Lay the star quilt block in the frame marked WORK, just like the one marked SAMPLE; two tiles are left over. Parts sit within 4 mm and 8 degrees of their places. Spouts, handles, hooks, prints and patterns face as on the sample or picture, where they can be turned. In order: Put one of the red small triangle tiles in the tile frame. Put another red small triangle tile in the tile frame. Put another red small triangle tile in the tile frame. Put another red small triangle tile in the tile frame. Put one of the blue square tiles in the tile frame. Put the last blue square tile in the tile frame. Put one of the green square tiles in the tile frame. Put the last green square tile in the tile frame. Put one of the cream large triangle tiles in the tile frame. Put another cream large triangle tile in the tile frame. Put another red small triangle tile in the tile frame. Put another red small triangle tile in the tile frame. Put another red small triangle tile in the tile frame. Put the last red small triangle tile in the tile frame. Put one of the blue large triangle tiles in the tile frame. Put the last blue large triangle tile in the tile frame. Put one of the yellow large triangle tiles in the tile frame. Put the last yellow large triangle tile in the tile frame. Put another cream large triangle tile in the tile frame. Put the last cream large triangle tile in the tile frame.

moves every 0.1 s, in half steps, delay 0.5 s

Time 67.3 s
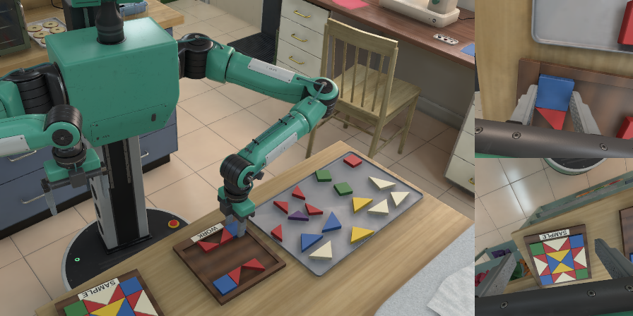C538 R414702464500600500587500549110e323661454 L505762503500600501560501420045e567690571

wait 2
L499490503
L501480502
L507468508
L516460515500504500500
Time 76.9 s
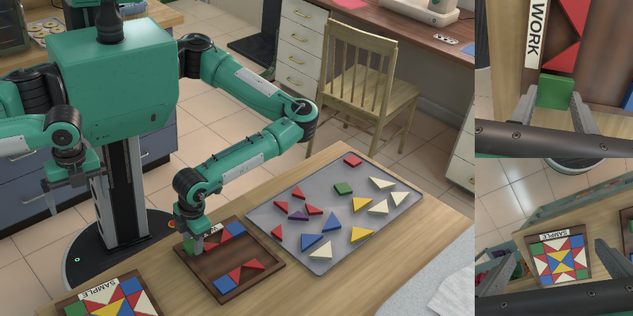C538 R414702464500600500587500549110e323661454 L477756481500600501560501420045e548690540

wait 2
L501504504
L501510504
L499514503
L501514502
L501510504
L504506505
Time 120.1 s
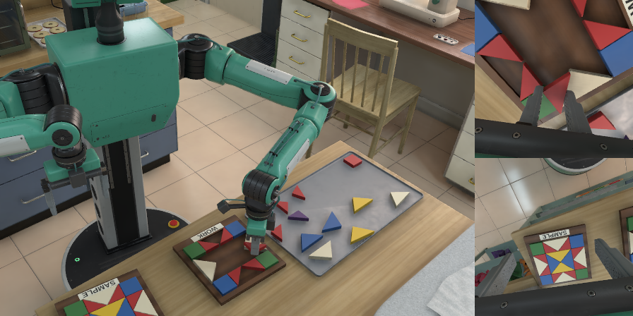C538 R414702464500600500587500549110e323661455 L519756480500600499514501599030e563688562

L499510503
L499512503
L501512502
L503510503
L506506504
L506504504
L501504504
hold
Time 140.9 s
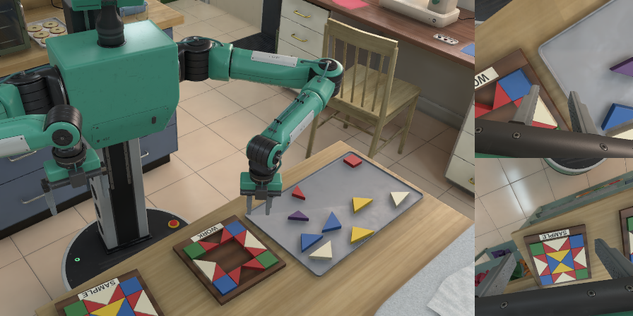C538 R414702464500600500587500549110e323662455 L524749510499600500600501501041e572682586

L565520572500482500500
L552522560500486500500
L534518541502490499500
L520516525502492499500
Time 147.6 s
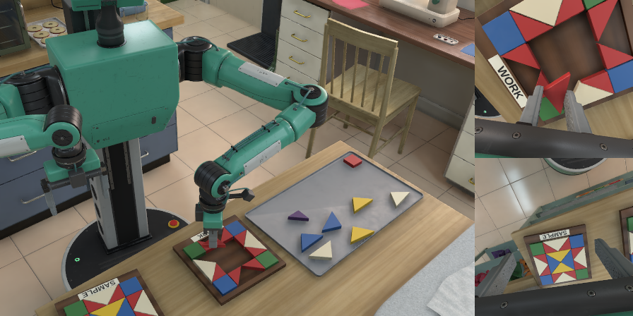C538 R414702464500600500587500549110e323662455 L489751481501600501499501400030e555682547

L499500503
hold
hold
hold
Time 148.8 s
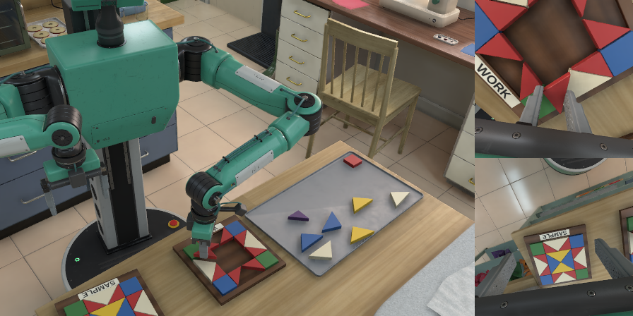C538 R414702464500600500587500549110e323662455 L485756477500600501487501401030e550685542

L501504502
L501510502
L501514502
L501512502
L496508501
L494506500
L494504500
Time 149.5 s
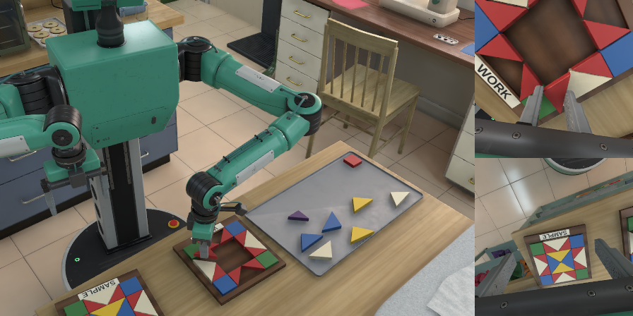C538 R414702464500600500587500549110e323662455 L486756477500600501487501401030e550685542

L498504501
L501502502
L501502504500500500510
L501500504500500500505
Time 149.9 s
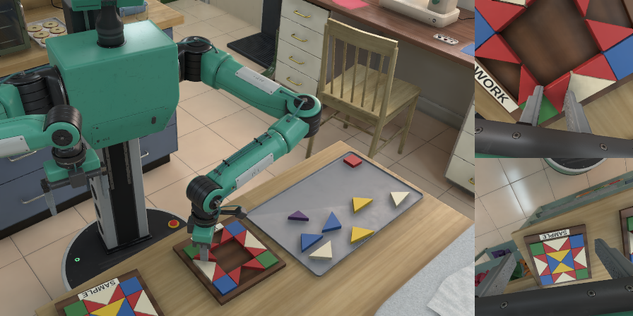C538 R414702464500600500587500549110e323662455 L485759477500600501487501401030e550687542

hold
hold
hold
hold
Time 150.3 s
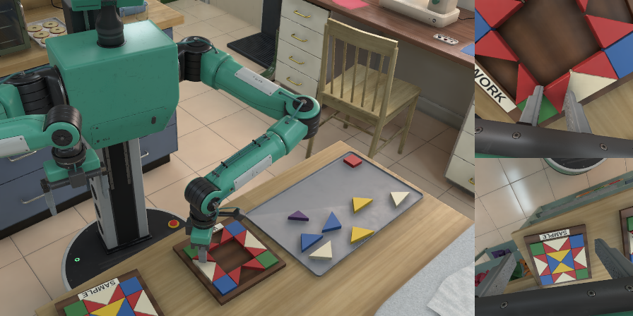C538 R414702464500600500587500549110e323662455 L485760477500600501487501401030e550688541

L501488502
L501478502
L508468505500498500500
L520462508500494500500
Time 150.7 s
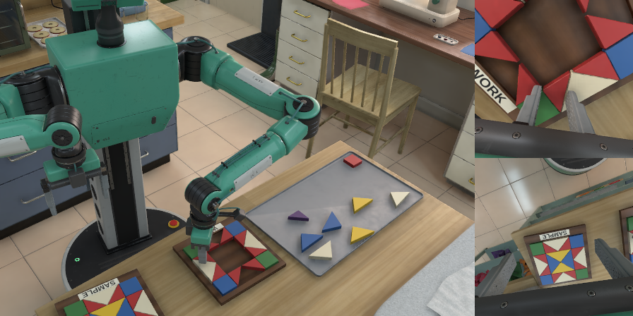C538 R414702464500600500587500549110e323662455 L485760477500600501487501401035e550688541

L541460513500486500500
L560466518500480500520e532476540
L581478523500474500500
L595488527500468500500
L602496528500464500500
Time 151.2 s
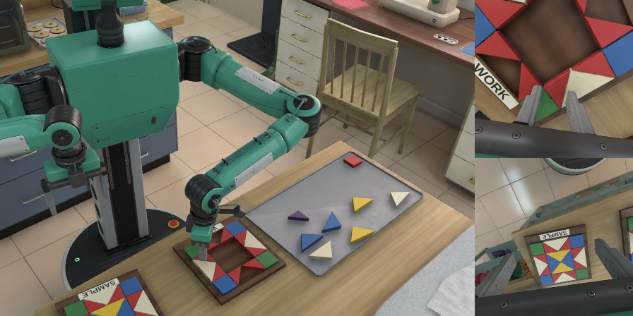C538 R414702464500600500587500549110e323662455 L485757477500600501487501401035e550686542

L603498530500464500500
L603498530500466500500e534494570
L602500528500466500500
L603502526500464500500
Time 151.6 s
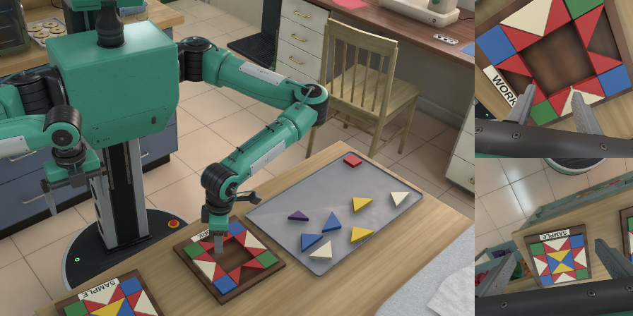C538 R414702464500600500587500549110e323662455 L497750480500600501501501400055e557682550

L600510529500466500500
L600514529499466498500
L600516527499466498500e514500550
L587518523500470500500
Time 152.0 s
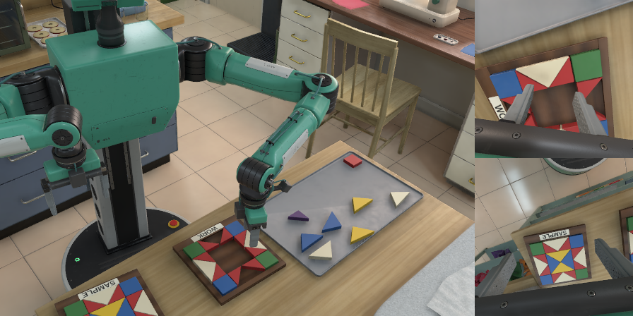C538 R414702464500600500587500549110e323662455 L518750486500600501526501403055e565681565

L569520519500476500500
L548520514500482500500
L529516510499490498500
L513508506499496498500
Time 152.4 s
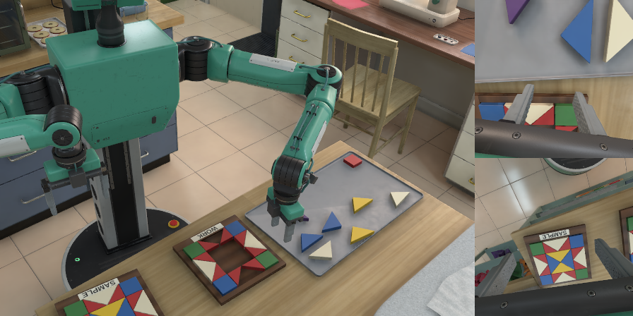C538 R414702464500600500587500549110e323662455 L540752491499600501549501413055e570682578

hold
hold
hold
hold
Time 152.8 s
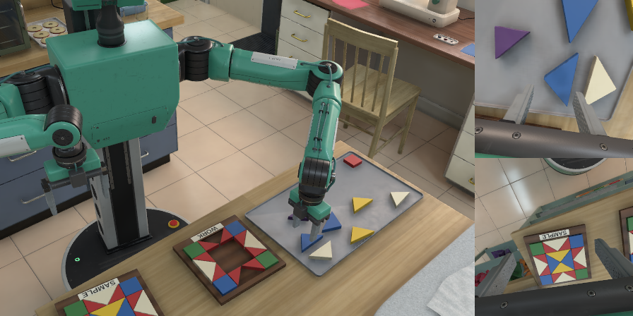C538 R414702464500600500587500549110e323662455 L555756495499600501564501423055e571683585

L497498499
hold
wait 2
L498508501
L498516501
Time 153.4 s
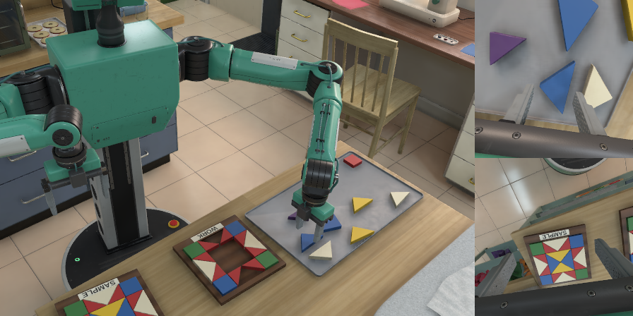C538 R414702464500600500587500549110e323662455 L557757496500600500566501425055e572684586

L498522501
L499520503
L499514503
hold
hold
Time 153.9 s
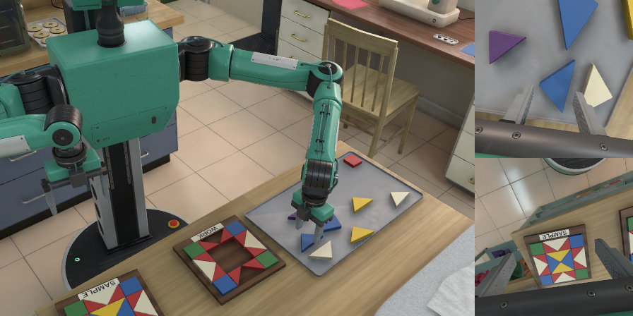C538 R414702464500600500587500549110e323662455 L556758495500600500566500425055e571684585

L500498500500500500484
hold
L499498503
hold
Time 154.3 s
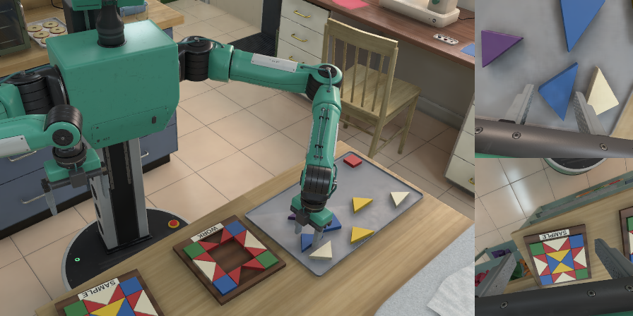C538 R414702464500600500587500549110e323662455 L556762495500600501566501425055e571686585

L499498503500500500493
L498498501500500500504
hold
hold
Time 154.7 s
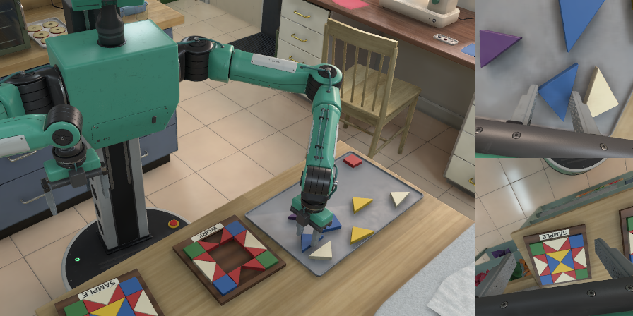C538 R414702464500600500587500549110e323662455 L556762495500600501566501425044e571686585

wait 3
L501488502
L499476503
L496464501500496500500
L489456500500492500500
L482456496500484500500e499482492
L473460495500478500500e498484488
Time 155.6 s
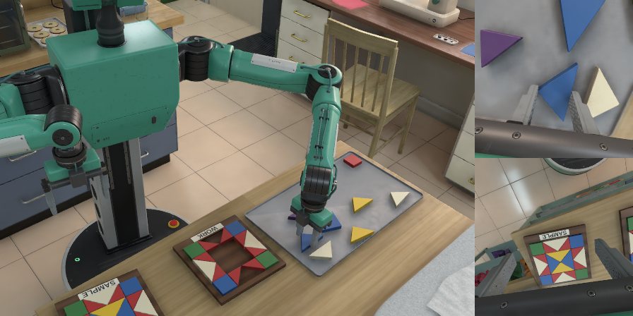C538 R414702464500600500587500549110e323662455 L556762495500600501566501425043e571686585

Re502500499 L465470492500470500500e497486480
L458476490500466500500
L455486489500462500500
L455492489501462502500
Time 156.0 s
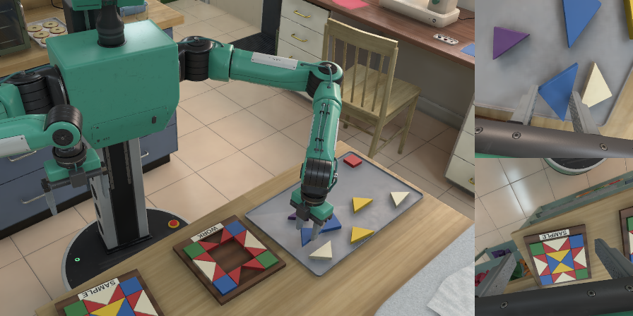C538 R414702464500600500587500549110e323662455 L555755495500600501569501427043e571684585

L455498489501462502500
L453498489500462500500
L453500489500462500500
L455500489500462500500
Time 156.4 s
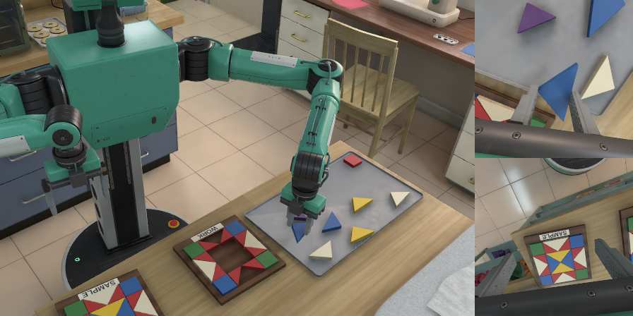C538 R414702464500600500587500549110e323662455 L548749493500600500583500444043e571681583

L455498489500462500500
L456498491500462500500e492494471
L456498491498462501500e490496472
L455496489498462501500
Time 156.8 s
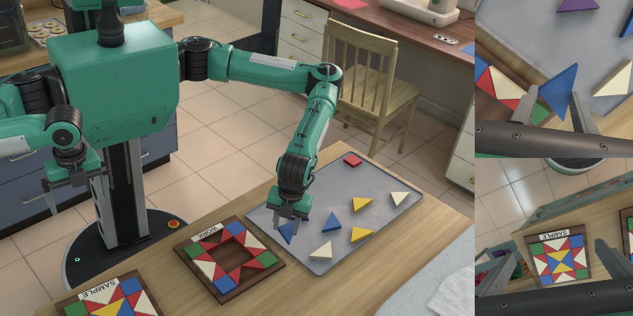C538 R414702464500600500587500549110e323662455 L540749491499600501594501466043e570681578

L455496489500462500500
L456500491500462500500
L455500489500462500500
L455504489500460500500
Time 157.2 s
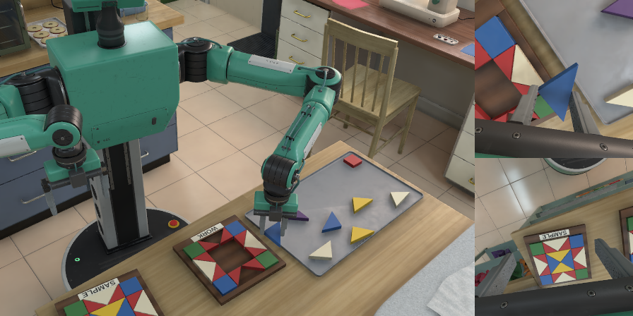C538 R414702464500600500587500549110e323662455 L529749488499600501600501497043e568681572

L455510489500460500500
L458516490498462501500
L462518490498468501500
L470520494500474500500
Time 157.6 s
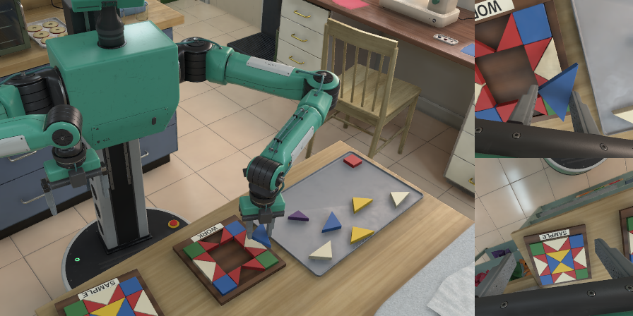C538 R414702464500600500587500549110e323662455 L520749485499600500597500524043e566682567

L480518497500482500500
L487516499500490500500
L494508500498496501500
L498502501500498500500
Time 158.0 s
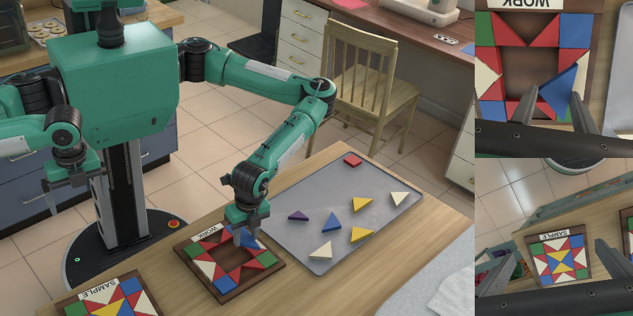C538 R414702464500600500587500549110e323662455 L511752483500600500587500550043e563684560

hold
L499498503
hold
hold
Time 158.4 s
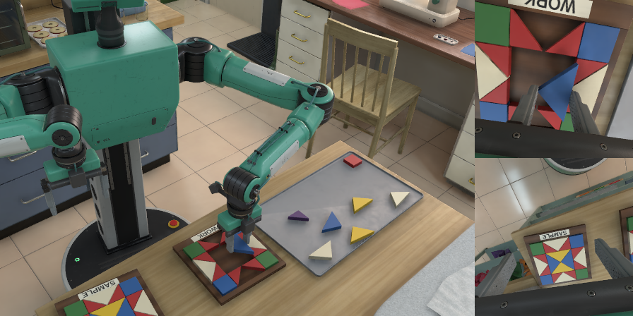C538 R414702464500600500587500549110e323662455 L507755481500600500580500559043e561686557

hold
hold
L501500504e500494500
hold
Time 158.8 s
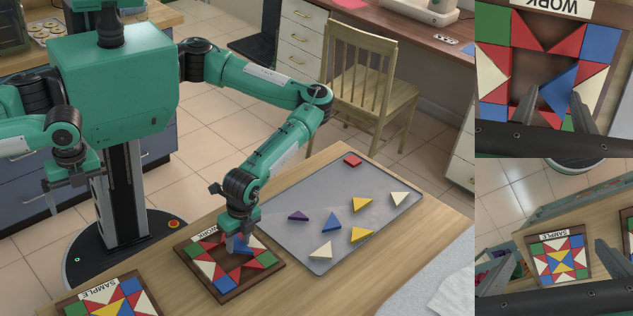C538 R414702464500600500587500549110e323662455 L507756481500600500580500560043e561687557

hold
L501498502
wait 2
L499504503
L499510503
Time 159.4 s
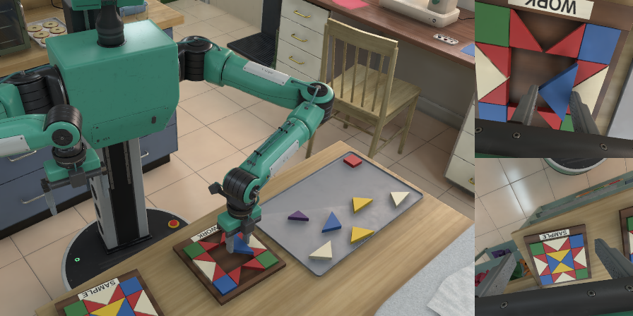C538 R414702464500600500587500549110e323662455 L507756482500600500580500560043e561686557

L501514502
L501512502
L501508504
L502506506
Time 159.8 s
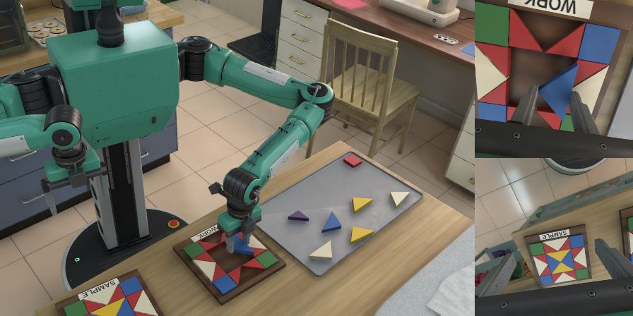C538 R414702464500600500587500549110e323662455 L507756482500600500580500560043e561686557

L503504503
L501504502
hold
L499500503500500500510
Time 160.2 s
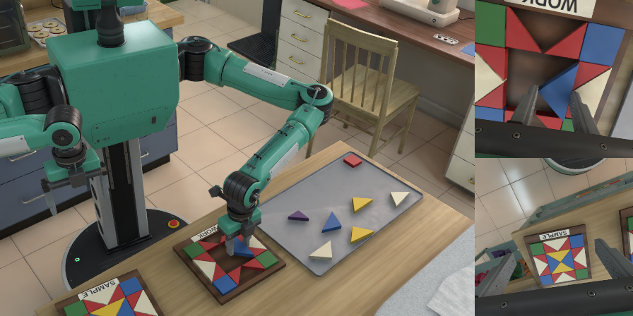C538 R414702464500600500587500549110e323662455 L507759482500600500580500560043e561687557

L501500502500500500505
hold
hold
L499498503
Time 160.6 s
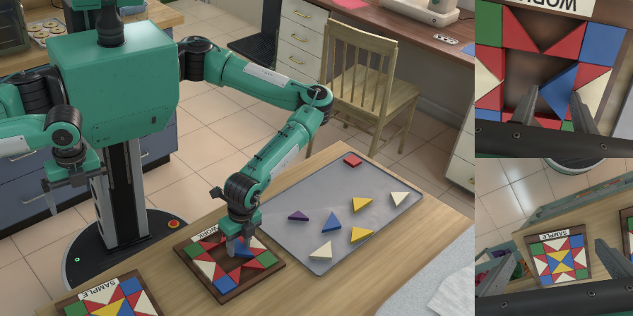C538 R414702464500600500587500549110e323662455 L508760482500600500580500560043e561688557

hold
hold
hold
hold
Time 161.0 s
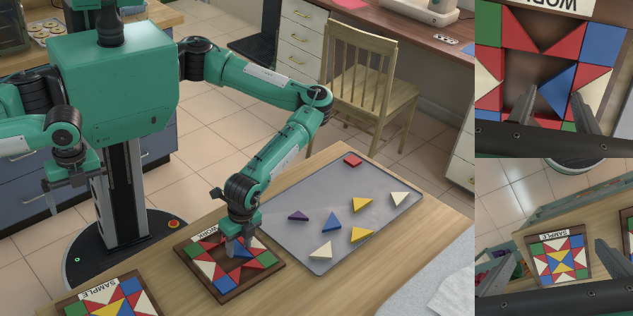C538 R414702464500600500587500549110e323662455 L508760482500600500580500560048e561688557

L501488502
L501478504
L508466505498502501500
L516462509498508501500
L533462515500516500500
L551466524502522499506
L569478530500530500500e522482549
Re506504498 L581488534500538500500
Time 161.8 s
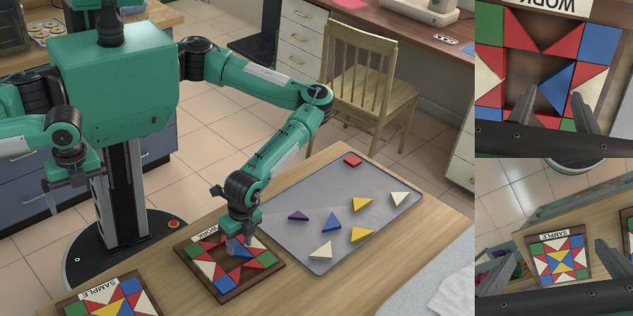C538 R414702464500600500587500549110e323662455 L508757482500600500580500560048e561687557

L587496538500540500500e526490565
Re504510499 L588500538500540500500
L588494536500540500500
L587496538499540498500
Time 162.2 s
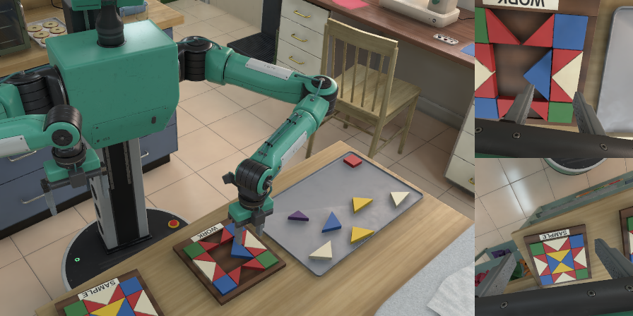C538 R414702464500600500587500549110e323662455 L516750485500600500587500549054e564684563

L587502540499540498500
L586500537500540500500
L586504537502540499500
L588508536502540499500
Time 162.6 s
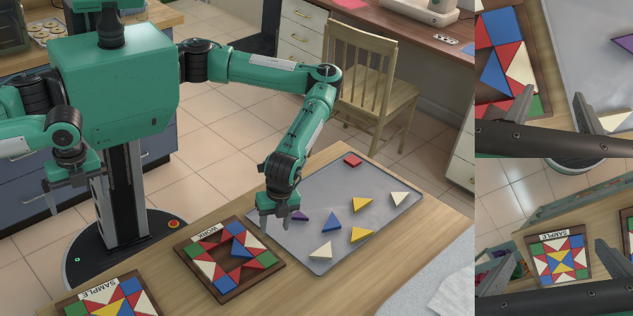C538 R414702464500600500587500549110e323663455 L534749492499600500597501523054e569681577

L586512537499540498500
L584516537499540498500
L574520533500534500500e501504527
L560520525500528500500e501500515
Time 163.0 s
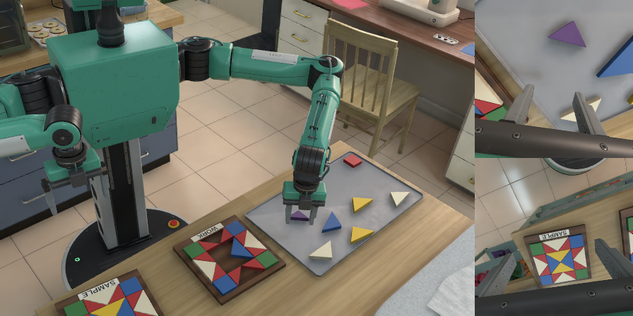C538 R414702464500600500587500549110e323662455 L553750500499600500600501494054e572681589

L540518517499520498500
L524516513499512498500
L510506505
L501502502500502500500
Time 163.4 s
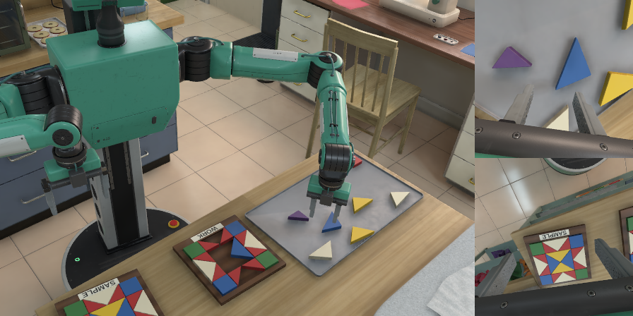C538 R414702464500600500587500549110e323662455 L571753508499600501594501466054e573682599

L498498501
hold
hold
hold
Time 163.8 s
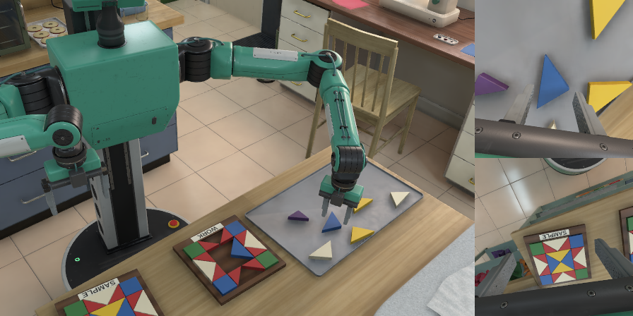C538 R414702464500600500587500549110e323663455 L579757511499600500589501454054e573683602

hold
L496496500
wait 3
L500508500
L500518500
L498524501
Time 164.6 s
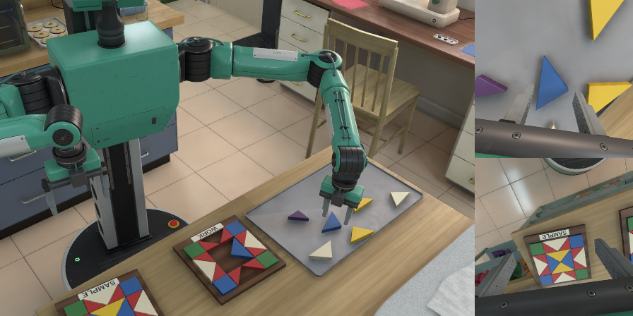C538 R414702464500600500587500549110e323662455 L579757511499600500589501454054e573683602

L499520503
L499512503
hold
hold
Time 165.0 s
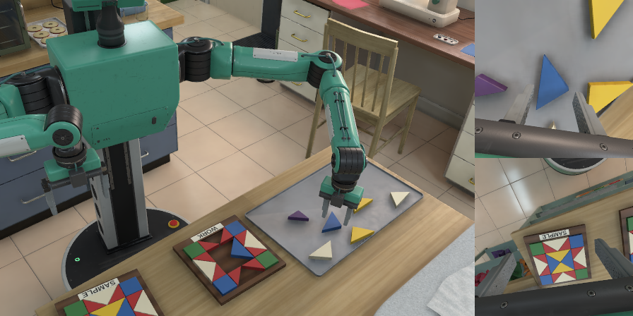C538 R414702464500600500587500549110e323662455 L579758510499600500589501454054e573683602

L498498501500500500484
hold
hold
hold
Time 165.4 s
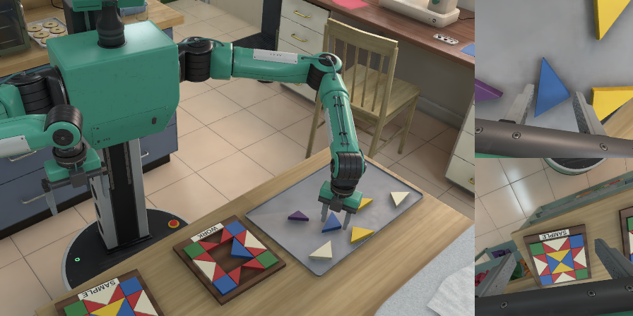C538 R414702464500600500587500549110e323662455 L578762510499600500589501454054e573685601

L500498500500500500493
L500498500500500500504
hold
hold
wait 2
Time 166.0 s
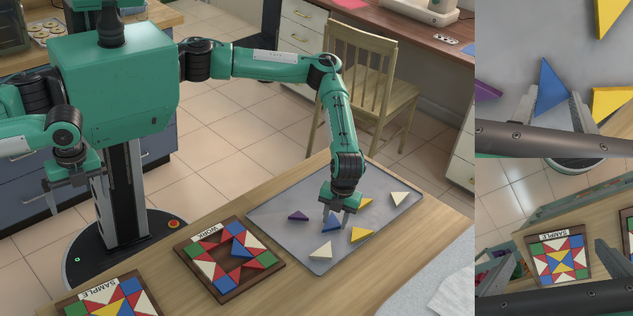C538 R414702464500600500587500549110e323662455 L578762510499600500589501454043e573685601

L497488503
L496476501
L490462497500496500500
L478456493500492500500
L460456485500484500500
L440462475500478500500
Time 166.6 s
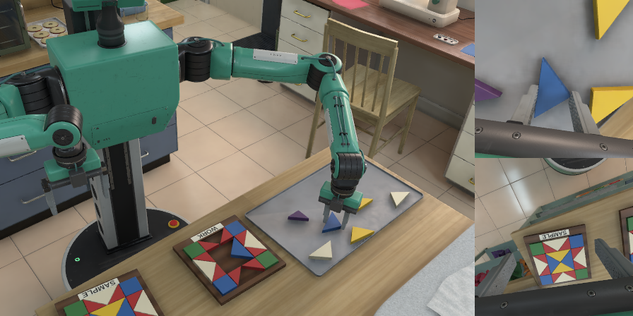C538 R414702464500600500587500549110e323662455 L579762510499600501589501454043e573685601

L419468466500470500500e497486458
L406474460500464500500
L399484456500460500500
L399496456500460500500
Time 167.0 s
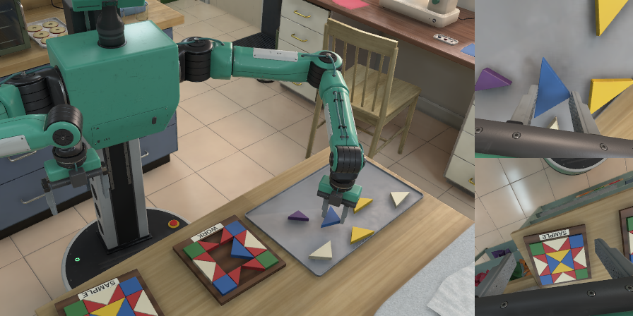C538 R414702464500600500587500549110e323662455 L576755509499600500591501458043e573683601

L399498456500460500500
L399498456500460500500e484502427
L399498456500460500500e480498422
L399498456498458501500e475502422
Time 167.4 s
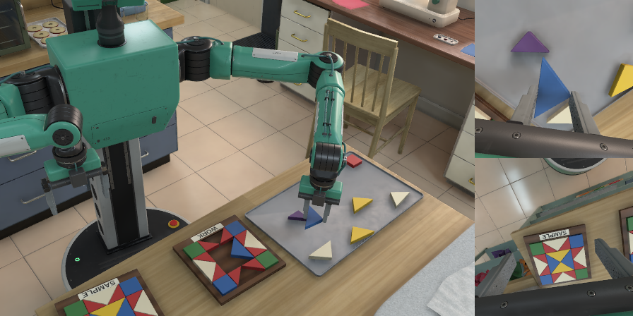C538 R414702464500600500587500549110e323662455 L559749502499600500598501479043e573680595

L399500458498458501500e474506422
L399504458499460503500e467508421
L399510458501460502500e461514416
L403512457498460501500e457514418
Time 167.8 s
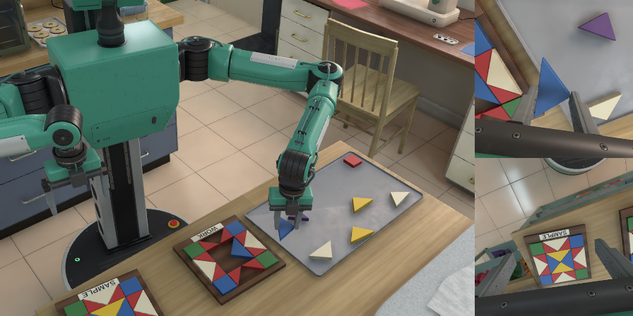C538 R414702464500600500587500549110e323662455 L538749492500600501600500508043e571681581

L412522464500466500500e459520428
L431520470498472501500e464518443
L454516481498480501500
L473516491498488501500
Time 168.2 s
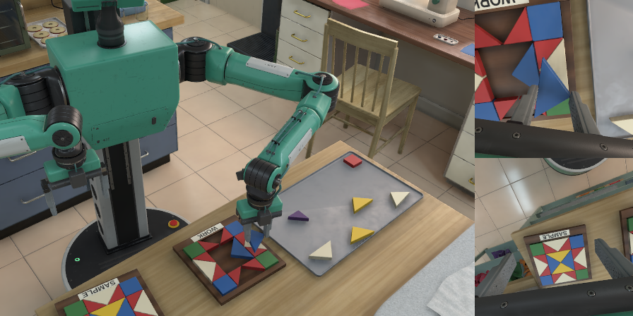C538 R414702464500600500587500549110e323663455 L517749483499600500593500537043e565682565

L488508496
L496502501500498500500
L499498503
hold
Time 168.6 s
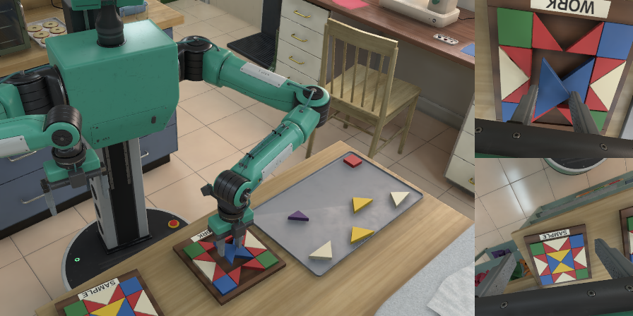C538 R414702464500600500587500549110e323662455 L500754476500600500582500557043e557685551

hold
hold
hold
hold
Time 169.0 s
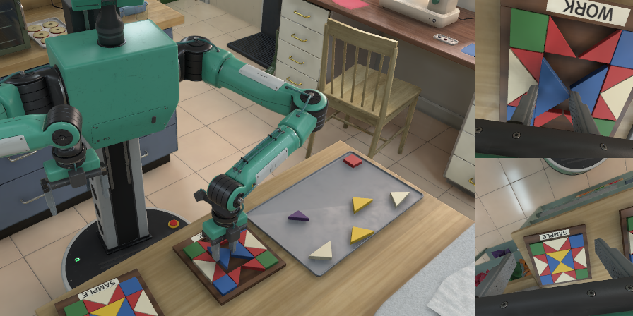C538 R414702464500600500587500549110e323662455 L498756475500600500580500560043e555686548

L503500503
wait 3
L500504504
L500508504
L501512504
L501512502
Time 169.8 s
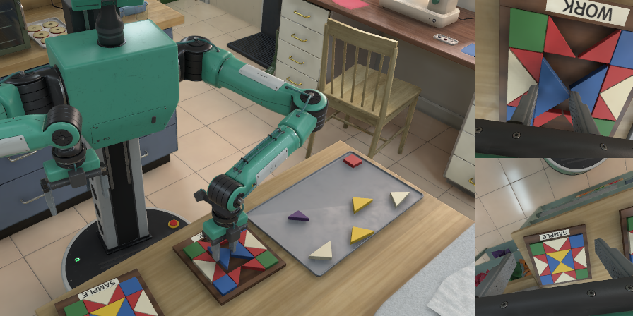C538 R414702464500600500587500549110e323662455 L498756475500600500580500560043e555686548

L498510501
L496506500
L496504500
L498504501
